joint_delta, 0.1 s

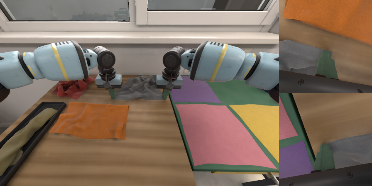R joints 137 24 -103 79 101 -83 55, 611 -133 794, 1 1 -100, 2 100 1, 0. L joints 138 24 -104 78 102 -83 51, 615 138 794, 0 0 -100, 1 100 0, 0. Torso joints 242. Base. Head 0 42. Camera 246 0 1149, 74 0 -67, 0 -100 0

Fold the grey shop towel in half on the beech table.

R498501499501500501500500 L499512499507497499496501
